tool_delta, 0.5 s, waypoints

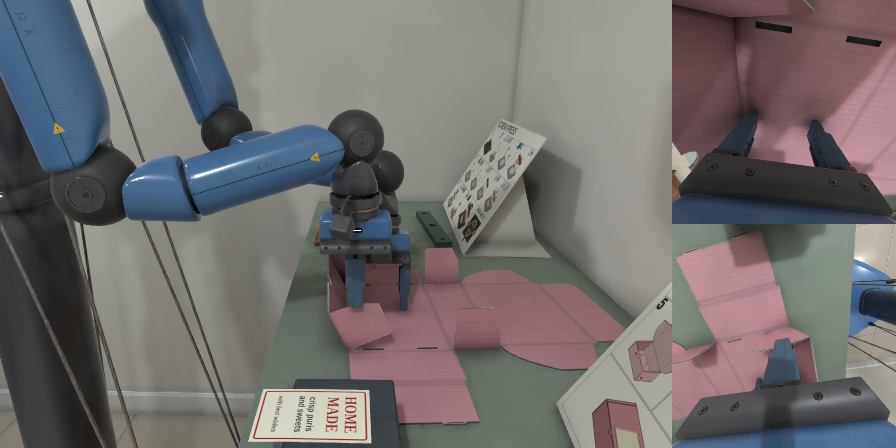R 24 307 617, 0 100 0, -100 0 4, 0. L 71 382 743, -1 99 -17, 100 1 -4, 70. Base. Camera 401, 0 31 95, 100 1 0

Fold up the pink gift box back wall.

R502487514499500500500 L488448428500500500461 B500500500
